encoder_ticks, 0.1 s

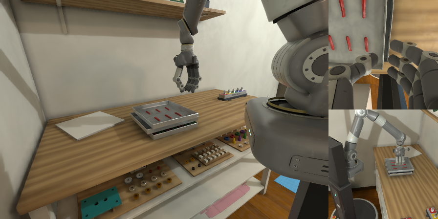R joints -3 22 -51 113 5 64 52, 421 -302 182, 2 2 -100, -63 -78 -2, 19, tips 0 -22 176, 30 21 178, 0 20 178, -30 21 178. Torso joints 762. Base. Camera 226 454 332, 37 -87 -32, -92 -38 -3
2018,2295,1469,3338,2103,2777,2641,19,0,-22,176,30,21,178,0,20,178,-30,21,178,762,0,0,2048

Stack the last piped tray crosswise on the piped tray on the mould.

1955,2234,1431,3376,2035,2778,2697,19,0,-23,176,30,21,178,0,20,177,-30,21,178,762,0,0,2048
